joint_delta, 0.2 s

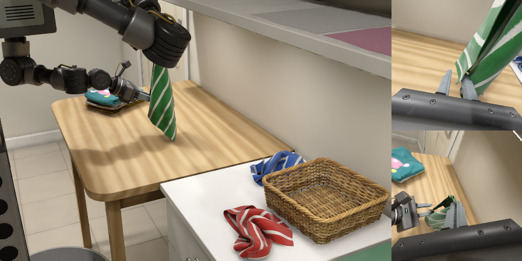R joints 55 27 -69 133 -68 -62 -108, 467 -29 339, 62 51 -60, 77 -22 60, 2. L joints -9 -6 -45 96 45 -24 -11, 458 26 131, 88 -6 -47, -6 -100 0, 24. Torso joints 940. Camera -36 -1467 691, 37 83 -40, 91 -42 -2

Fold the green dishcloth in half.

R500500500500500500500503 L500500500501500500499476
